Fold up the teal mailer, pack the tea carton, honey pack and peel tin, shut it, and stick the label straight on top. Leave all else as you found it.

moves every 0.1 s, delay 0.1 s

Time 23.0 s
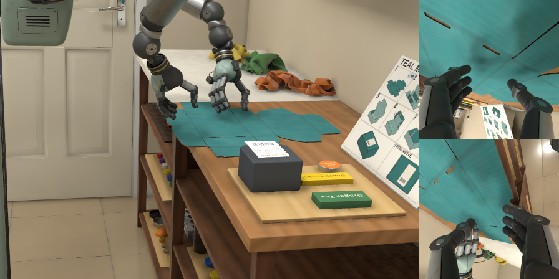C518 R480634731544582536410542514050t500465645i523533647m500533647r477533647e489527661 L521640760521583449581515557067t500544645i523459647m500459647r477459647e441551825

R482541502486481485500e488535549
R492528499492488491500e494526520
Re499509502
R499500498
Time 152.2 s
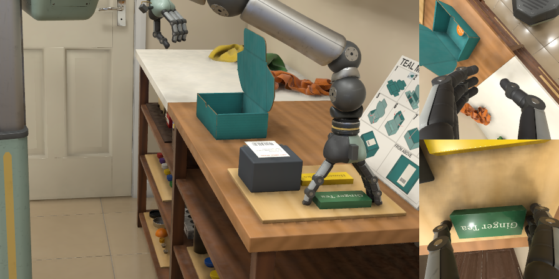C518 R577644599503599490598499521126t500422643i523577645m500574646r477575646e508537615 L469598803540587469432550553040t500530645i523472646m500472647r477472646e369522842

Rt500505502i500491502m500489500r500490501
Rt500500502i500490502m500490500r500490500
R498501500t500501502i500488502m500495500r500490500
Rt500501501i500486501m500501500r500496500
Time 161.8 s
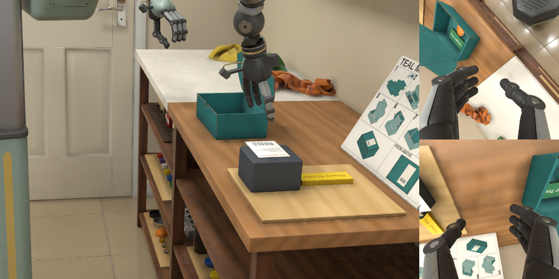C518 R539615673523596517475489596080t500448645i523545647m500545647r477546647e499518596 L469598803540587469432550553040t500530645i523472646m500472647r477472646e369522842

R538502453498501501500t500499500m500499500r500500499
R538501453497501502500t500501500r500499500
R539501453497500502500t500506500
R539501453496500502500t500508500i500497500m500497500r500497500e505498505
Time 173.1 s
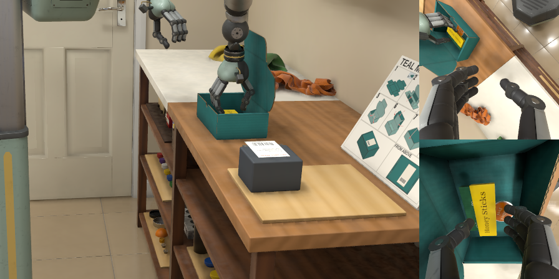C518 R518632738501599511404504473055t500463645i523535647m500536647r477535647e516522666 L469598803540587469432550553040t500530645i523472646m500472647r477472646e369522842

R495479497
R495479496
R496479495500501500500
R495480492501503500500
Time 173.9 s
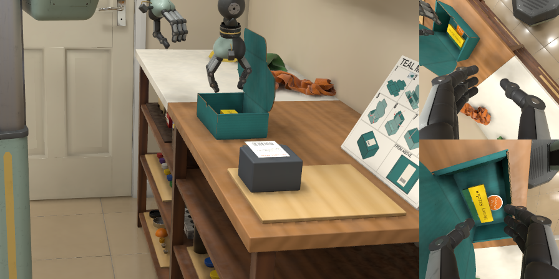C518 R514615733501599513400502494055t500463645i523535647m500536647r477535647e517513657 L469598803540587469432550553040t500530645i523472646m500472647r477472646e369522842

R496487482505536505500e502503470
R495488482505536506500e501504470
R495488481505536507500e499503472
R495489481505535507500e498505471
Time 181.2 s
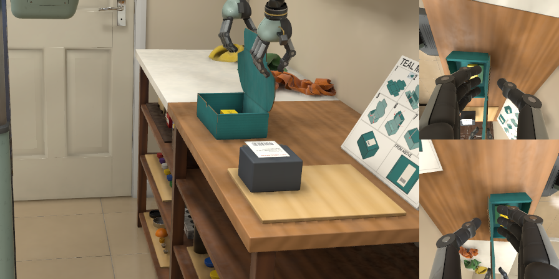C518 R543599707503597522404509474028t500476645i523522646m500522647r477522647e497507633 L524599778514597482595491529029t500524645i523478646m500477647r477478646e446511818

R499515503i500495500m500495500 L501516496i500504500r500504500e507506493
R498506501t500505500i500495500m500495500r500495500 Lt500494500i500504500m500505500r500504500
Rt500505500i500495500m500495500r500495500 Lt500494500i500504500m500505500r500504500
Rt500505500i500495500m500495500r500495500 L498498500t500494500i500504500m500505500r500504500
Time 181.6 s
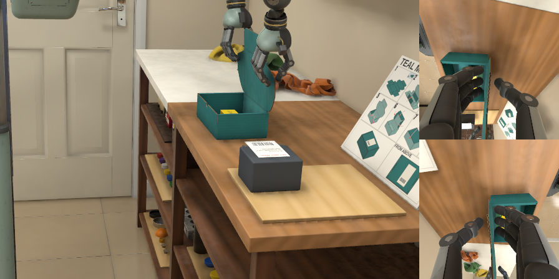C518 R543603708503597522404509475018t500481645i523517646m500517647r477517647e497509634 L524603777514597482595491529018t500518645i523482646m500482647r477482646e447512817

Rt500505500i500495500m500495500r500495500 Lt500494500i500504500m500505500r500504500
Rt500505500i500495500m500495500r500495500 Lt500494500i500504500m500505500r500504500
R499500500t500505500i500495500m500495500r500495500 Lt500494500i500504500m500505500r500504500
Rt500505500i500495500m500495500r500495500 Lt500494500i500504500m500505500r500504500
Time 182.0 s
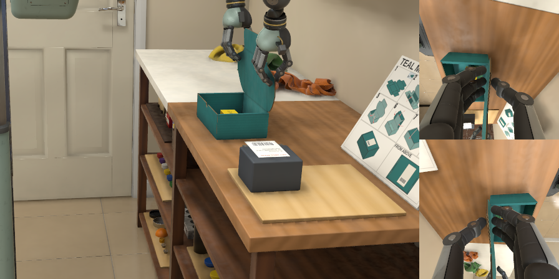C518 R543603708503597522404509475007t500486645i523512647m500511647r477511647e497509634 L524603777514597482595491529006t500512645i523487646m500488647r477487646e447512817

R496499499501507501500t500505500i500495500m500495500r500495500 L496500498499492501500t500495500i500505500m500505500r500504500
R490499498502521502500t500505500i500495500m500495500r500497500e499503490 L491500495497479501500t500499500i500505500m500505500r500505500
R486500497503530503500t500502499i500499500m500499499r500498499 L487501493495470501500i500505500m500500499r500502500
R485501499504532504500t500507496i500498498m500497498r500495497 L486501492494468501500i500505500r500499500
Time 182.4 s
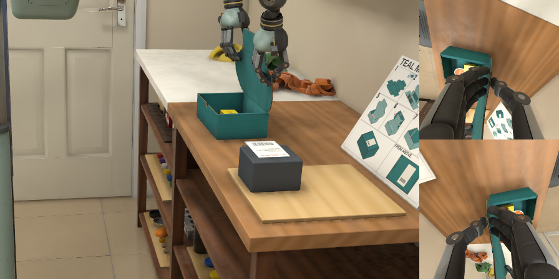C518 R541603707506597523400507495000t500489646i523506647m500507647r477509648e497510632 L522603776517597483587493548000t500510646i523492647m500492647r477490647e446513819

R485501501505533504500t500512494i500497498m500495497r500492496 L488501490494468501500t500491497i500501499m500503499r500503499
R486501503506533504500t500514493i500496498r500490496 L491502489493468500500t500486494i500502498m500506498r500506497
R487501505507532504500 L492502488493468499500t500482492i500503498m500508498r500510496
R487500506508532504500 L492502487492468499500t500484492m500508497e496509504
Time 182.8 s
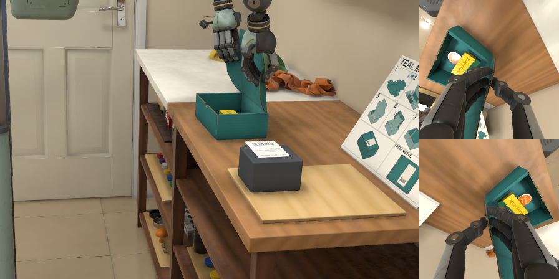C518 R535604708514596526413499549000t500490645i523504645m500506646r477508647e495516623 L517604772526595485549501587000t500509646i523495645m500493646r477489647e440520825

R487501507509532503500i500497499 L493502486491468498500
R488501508510532501500e499510494 L494502485491468496500t500486493i500504498
R487502509511532500500e499510494 L495503485491468494500r500506498
R487503509512532499500 L495504485491468492500
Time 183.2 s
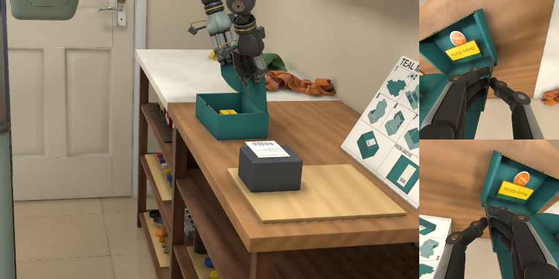C518 R531605711524593529441490580000t500490645i523505645m500506646r477507647e495520620 L515605768535593487509510599000t500508645i523494646m500493647r477491646e438523827

R488503508512529497500 L495504486492471491500
R489503507512525496500i500495497r500494497 L495505487493476490500
R490504505511516493500 L495506489495484489500
R489507501509505490500 L491508492498494487500
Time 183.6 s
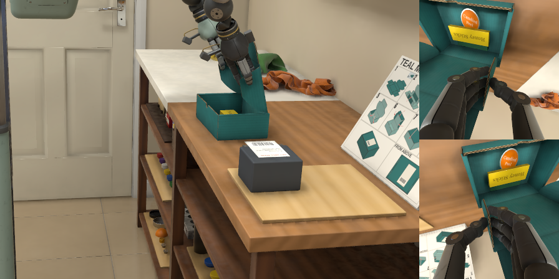C518 R526607714543584532478476594000t500490644i523506645m500506646r477507646e493527618 L513606763553585495470524592000t500508645i523493646m500492647r477491647e435530828

R487509498509499487500 L489511494500501484500i500507497m500509496
R486511497509497485500e486520472 L488513494501504483500
R487511497509496486500i500492497r500496498e482523471 L488513495502504484500
R489511497508496487500e480528471 L489512496501504485500e466526510
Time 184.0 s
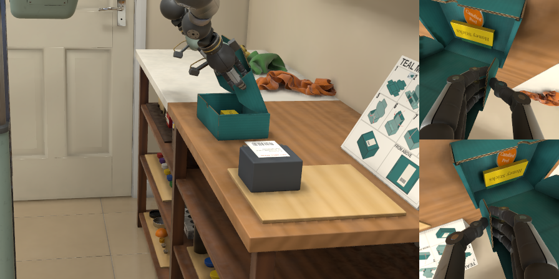C518 R522610713556572541471470591000t500490644i523507646m500507646r477506646e489533610 L509610761569572493478530593000t500508645i523493646m500493647r477492646e427537833

R491511497508496488500e479530476 L491512497501504485500e466530507
R492510498507496488500e480530483 L493512498501504485500e472530501
R492511498507495487500e484529492 L493513498502504485500e481528496
R493512498506496487500 L493514499503503485500
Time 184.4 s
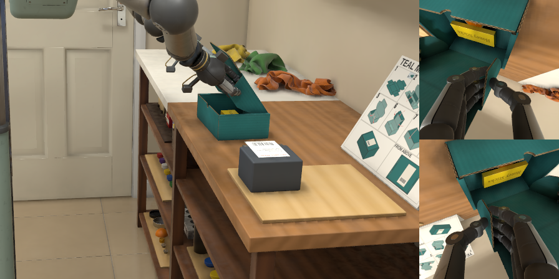C518 R518615712565557550462467586000t500491644i523508646m500507646r477506646e480545600 L506614760582556490488534593000t500508645i523492646m500492647r477491647e413548837

R494511498505498487500t500511495i500490495r500497499 L494513499504502487500
R496507499503499490500 L496509499504501491500t500488495i500509496m500510496
hold
hold
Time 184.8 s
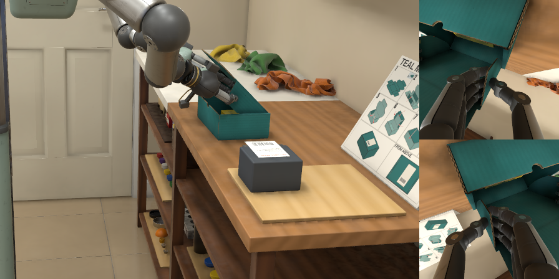C518 R517619711571544554456468584000t500491644i523507645m500507646r477507647e476555601 L504618760589544490495531595000t500508645i523493646m500492647r477490647e410557834

Lt500489496i500507497m500509497
Lt500495498i500503499m500504499r500503499
Lt500500499i500499500m500499500r500499500
Lt500501500
Li500499500
Lt500501500i500499500m500499500r500499500
L499501499t500502500i500498500m500498500r500498500
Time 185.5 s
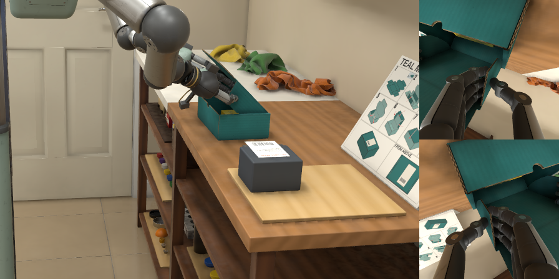C518 R517619711572544554456469584000t500491644i523506645m500507646r477507647e476555601 L504618760589544491495531595001t500509645i523491646m500490647r477489647e410558833

Lt500507500i500494500m500495500r500495500
R498500502 Lt500511499i500491500m500492499r500492499
Lt500512499r500494499
Rr500494497 Lt500510499r500497499
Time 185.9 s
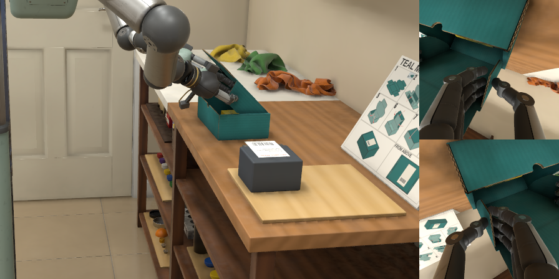C518 R517619711572544554456468584000t500491644i523506645m500507646r477508647e476556602 L504619760589544490495531595014t500517645i523485646m500485647r477483647e410558833

Lm500498500r500499500
Lt500500501
Lt500497500
hold
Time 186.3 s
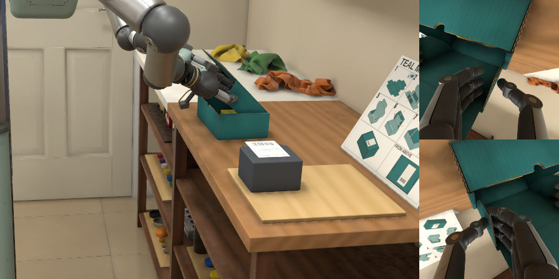C518 R517619712572544555455469584000t500491644i523506645m500507646r477508647e476556602 L504619760589544490495531595024t500524644i523482646m500482646r477482646e410558833

Lt500497500
Lt500501500i500497500m500497500r500498500
L490495500t500504500i500495500m500495500r500496500
L478489501r500496500
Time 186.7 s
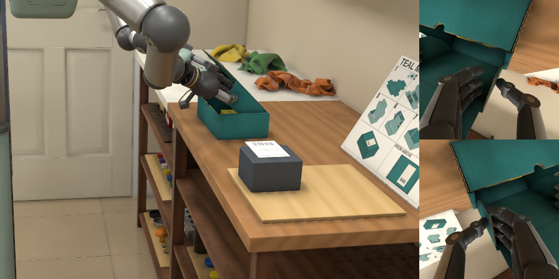C518 R517619712572544555455469584000t500491644i523506645m500507646r477508647e476556602 L503618760590544490495531595023t500522645i523481646m500481646r477481646e410558833

R499499500 L473487506
L473488512t500501500
L478489519495500500500
L483490524488499501500e471471517
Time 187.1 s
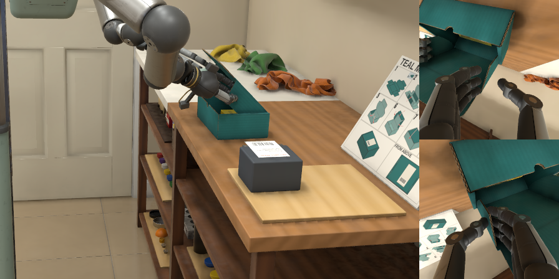C518 R517618712571544555455469584000t500491644i523505645m500507646r477509647e476556602 L493613764589544490495532595030t500525645i523477646m500477646r477477646e402555837

L487487520480498503500
L488481510472497505500
L490477496468496506500
L493477485468496508500
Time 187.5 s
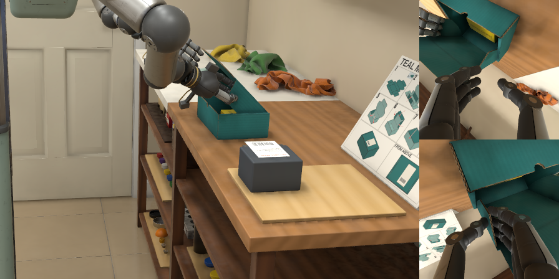C518 R517618712572544555455469584000t500491644i523505645m500507646r477509647e476555602 L487607771587544479488561578030t500525645i523477646m500477646r477477646e389542845

L496477479469497509500
L496477478469497511500
Rt500510496r500491497 L495477478469497512500
L495477478470497513500
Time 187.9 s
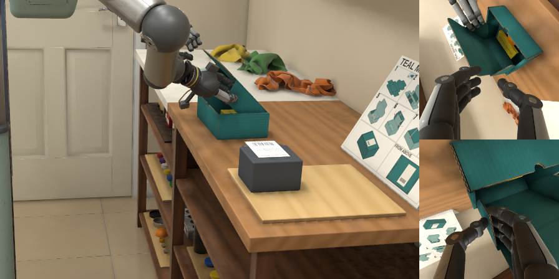C518 R517618712571544555455469584000t500491644i523505645m500507646r477509647e476555602 L485597762581545463472586542030t500525645i523477646m500477646r477477646e385536846

L496478477470496514500
L499480476471496516500e510492502
L504486475472497517500e519496500
L511494474472497517500e527502498
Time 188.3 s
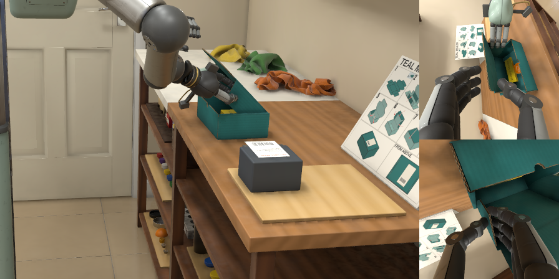C518 R517618712572544555455469584000t500491644i523505645m500507646r477509647e476556602 L484587750572544446446584496030t500525645i523477646m500477646r477477646e388532847

L515502474480498512500
L517506475
L512505483499500501500
L505502493
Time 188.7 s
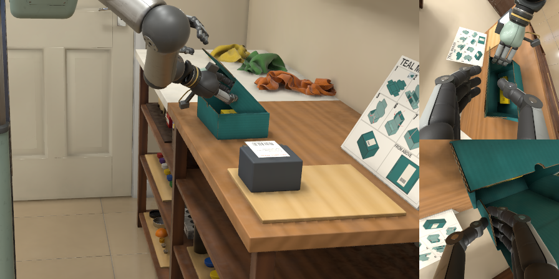C518 R517618712572544555455469584000t500491644i523505645m500507646r477509647e476556602 L490589740568542440437575481030t500525645i523477646m500477646r477477646e399535845

hold
L498499500
hold
L506503495503496502500
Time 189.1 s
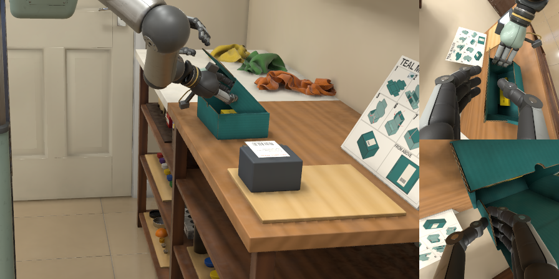C518 R517618712572544555455469584000t500491644i523505645m500507646r477509647e476556602 L491589739568542440437575482030t500525645i523477646m500477646r477477646e401536844

L515507490507491506500
Ri500494497r500490495 L519509485509488507500
L518510483510488507500
L517510482509488506500t500496500i500503500m500504500r500504500
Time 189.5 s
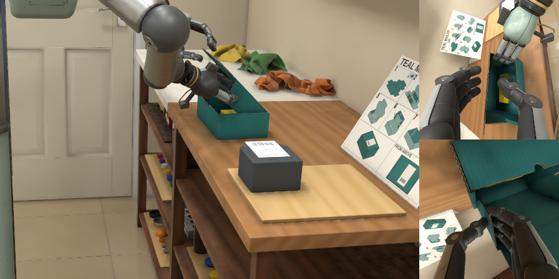C518 R517618712572544555455469584000t500491644i523505645m500507646r477509647e476556602 L497593735571553455434572481030t500525645i523477646m500477646r477477646e413538840

L516510483508490505500i500504500r500505500e553496471
L511506488506493503500t500496500m500504500
L504501496t500496500i500504500m500504500r500505500
L499500500t500496500i500504500m500504500r500505500
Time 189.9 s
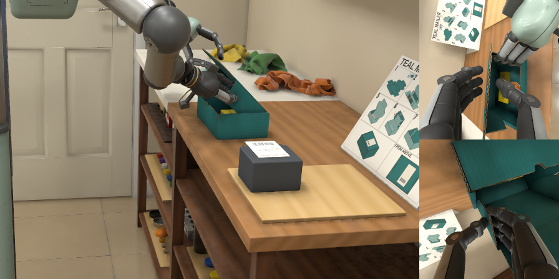C518 R517618712571544555455469584000t500491644i523505645m500507646r477509647e476556602 L503597729573561470432571480023t500521645i523481646m500481646r477482646e433537828

Lt500496500i500504500m500504500r500505500
Lt500496500i500504500m500504500r500505500
Lt500496500i500504500m500504500r500505500
Lt500496500i500504500m500504500r500505500
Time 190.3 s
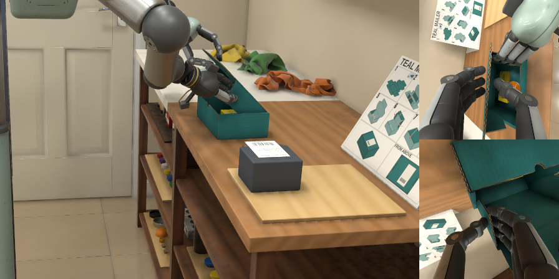C518 R517618712572544555455469584000t500491644i523505645m500507646r477509647e476556602 L503597729573561470432571480014t500517645i523485646m500486646r477487647e434537828

Lt500496500i500504500m500504500r500505500
Lt500496500i500504500m500505500r500501500
Lt500496500i500504500m500505500
Lt500496500i500504500m500505500
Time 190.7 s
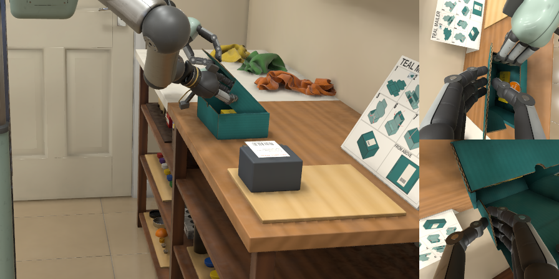C518 R517619712571544555455469584000t500491644i523505645m500507646r477509647e476556602 L503597729573561470432571480005t500513645i523489646m500490647r477490647e434537828

Lt500496500i500504500m500500499r500499500
Lt500496500i500504500m500499499
Rt500509497i500494498m500496499 Lt500498499i500501499m500503499r500502499
Rt500504498i500497499m500498499r500496498 Lt500489494i500506497m500509497r500508497
Rt500499500i500501500m500500499r500501500 Lt500481489i500511494m500513495r500512495
Rm500501500 Lt500477486i500513494m500514494r500513494
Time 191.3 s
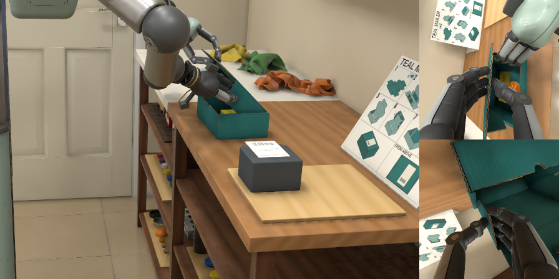C518 R517619712571544555455469584000t500490644i523505645m500508647r477510647e476556602 L503597729573561470432571480000t500509644i523493646m500492646r477492646e434537828

Rt500499500
Rt500499500i500501500m500501500r500500499 Lt500478487r500512495
Rt500498500i500502500m500502500r500502500
Rt500494500i500506501m500507500r500506500 Lm500514494
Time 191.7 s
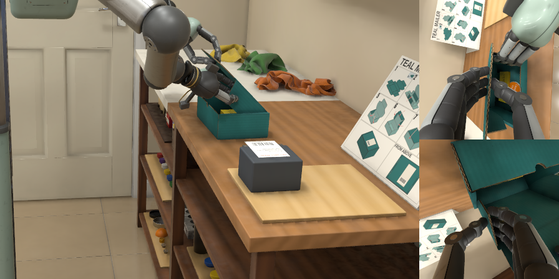C518 R517619711571544555455469584002t500489644i523506645m500509647r477511647e476556602 L503597729573561470432571480000t500508644i523493646m500493646r477492646e434537828

Rt500490500i500510501m500509500r500508499
Rt500489500i500509501r500506499
Rt500493500
Rt500499500i500503501r500501500
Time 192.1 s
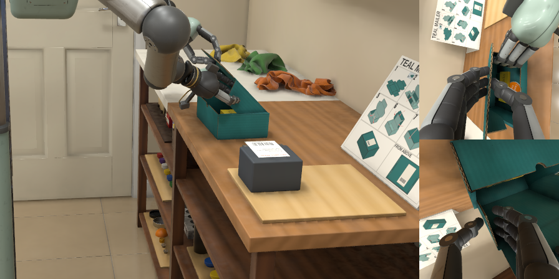C518 R517619712571543555455469584021t500479645i523516646m500517647r477518646e476556602 L503597729573561470432571480000t500508644i523493646m500493646r477492646e434537828

hold
hold
Ri500501500
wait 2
R491494493
R481487484
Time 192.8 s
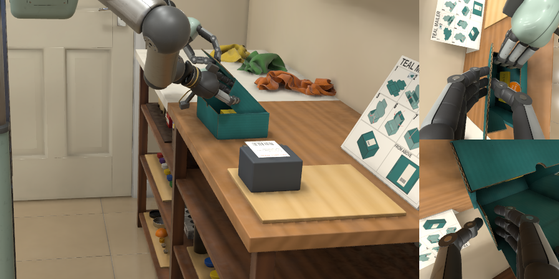C518 R516618711572543555455469584020t500480645i523518646m500518647r477518646e476556602 L503597729573561470432571480000t500508644i523493646m500493646r477492646e434537828

R483483476
R494481473t500499500i500502500m500502500r500501500e490480474
R508482475502497502500t500495500i500505500m500505500r500505500e491465470
R519483479503492507500t500492500i500508500m500508500r500508500
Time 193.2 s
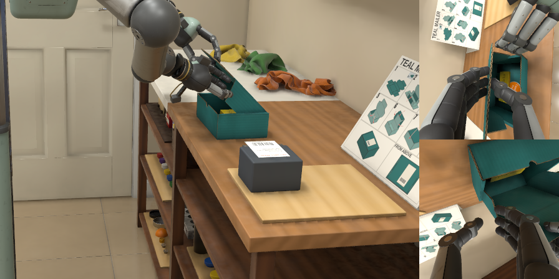C518 R512611701571544555454468583022t500480645i523519647m500519647r477519646e472551592 L503597729573561470432571480000t500508644i523493646m500493646r477493646e434537828

R524487485503488512500t500489500i500510500m500511500r500510500
R530490494503485515500t500488500i500511500m500512500r500511500
R534493505503484517500t500488500i500512500m500512500r500512500
R534496514502484518500t500488500i500512500m500512500r500512500
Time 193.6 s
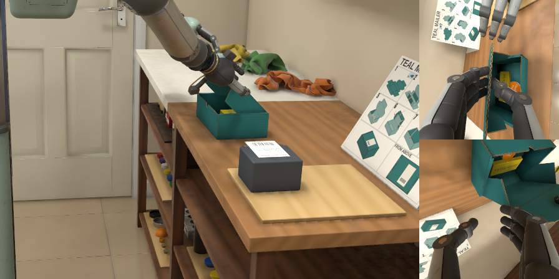C518 R523606696551550570447455572045t500468645i523530647m500531647r477530647e467533581 L503597729573561470432571480000t500508644i523493646m500493646r477493646e434537828

R533497520501484518500t500490500i500509500m500509500r500509500
R532497523501484518500i500506500r500506500
R531497523501484518500e535495545
R531498523501484518500e534495554
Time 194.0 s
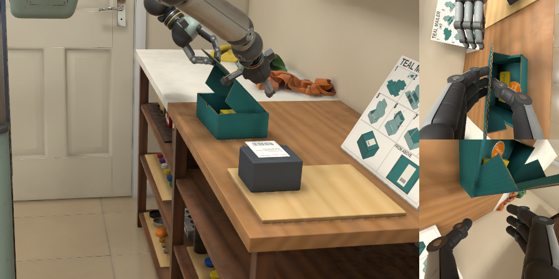C518 R537605705518557580446438556065t500458645i523540647m500541647r477540647e478529591 L503597729573561470432571480000t500508644i523493646m500493646r477493646e434537828

R529498522500485517500
R525498521500487515500 Lt500479488m500515493r500511495
R522500519500489513500
R514503518500490511500
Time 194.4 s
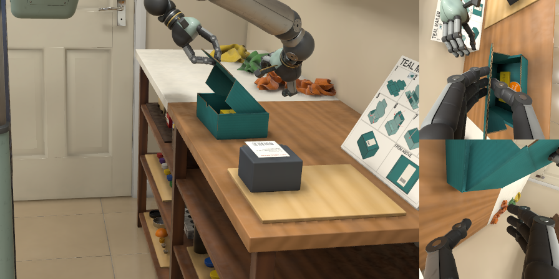C518 R550605713487556582452424544066t500457645i523541647m500541647r477541647e492529615 L503597729573561470432571480000t500508644i523493646m500493646r477493646e434537828

R506508520500490510500
R499513520499491509500
R490517520499495505500
R482521520
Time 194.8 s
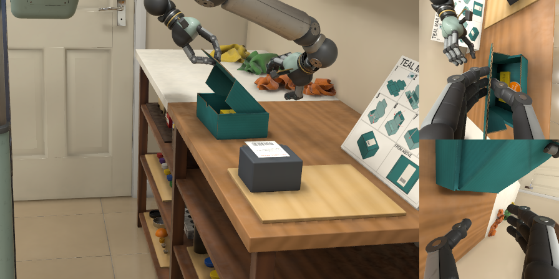C518 R552610722467552579458417538066t500457645i523541647m500541647r477541647e497536644 L503597729573561470432571480000t500508644i523493646m500493646r477493646e434537828

R478522518
R478522517
R484517512 L498501499501500496500e494511501
R489510508500500500500 L497502498503501491500e486525502
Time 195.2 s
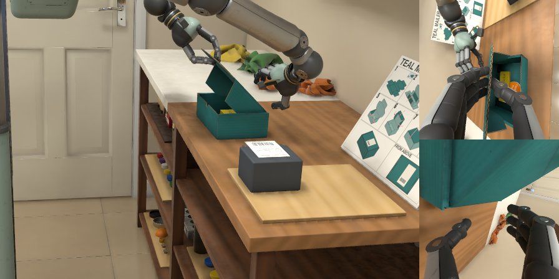C518 R544620730467552578459417538066t500457645i523541647m500541647r477541647e496541647 L503597729574560470433572480000t500508644i523493646m500493646r477493646e434537828

R492507506 L496503498504501488500
R492507506 L496503498504500487500e486531497
R492507505 L497503499504500487500e488533493
R492506505t500501500i500499500m500499500r500499500 L497504499505500487500e492534488
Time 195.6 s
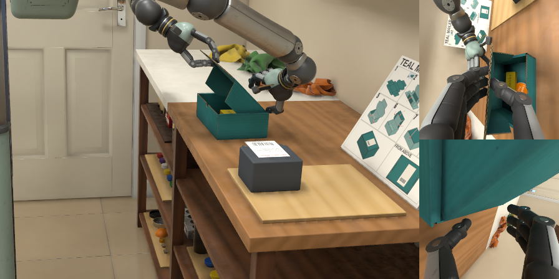C518 R541624734467552578459417538066t500457645i523541647m500541647r477541647e495544648 L502598729582549472446582484000t500508644i523493646m500493646r477494646e428548829

R494503503500501501500t500503500i500498500m500498500r500498500 L497505499506499484500e493540482
R496501500500502501500t500501500i500499500m500499500r500499500 L497506500506499481500i500515493m500515492r500508496e490545478
R497500498499502501500 L497507500507499479500
R498500498499502502500 L498508500509499477500
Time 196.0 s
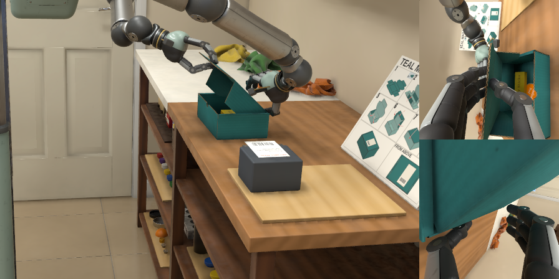C518 R539626735467552579460417539064t500459645i523540647m500540647r477540647e495545648 L501600729592530474466594489000t500508643i523491647m500493646r477495645e423565822

R499499499 L499510500510499472500
R499499499500501501500 L500513501511499468500t500480489i500518491m500516492r500506497e480539472
R499499500501501501500 L501515501512499468500e472540470
R498500500501501502500 L503517502512499470500t500482490i500522490r500505498e476536467
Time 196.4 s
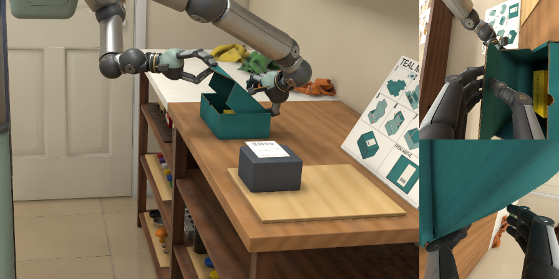C518 R540625735468552579462416540065t500458645i523540647m500540647r477540647e495545647 L501604729597493476508600501000t500507643i523488647m500492646r477495645e417580813

R497500500500501502500 L506517503511499472500e484531463
Rt500502500 L508517503509498476500e490527461
R497500499 L509515504507498481500e495521462
L507511504506499487500e498514470
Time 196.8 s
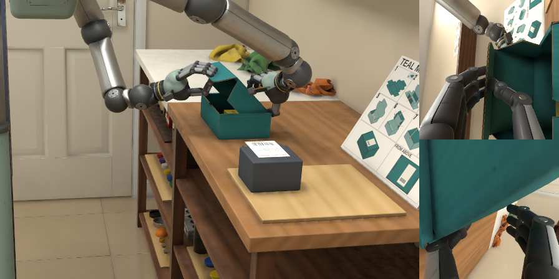C518 R540625735469551580464416540065t500458645i523540647m500540647r477540647e495546647 L503611729586457473548587513000t500507643i523491646m500493646r477494646e407596794

Rt500502501 Li500518492m500517491r500508496
L501501502
hold
hold
R498499500500501501500t500502500 L503501502500500502500t500489495i500509496m500510496r500505498
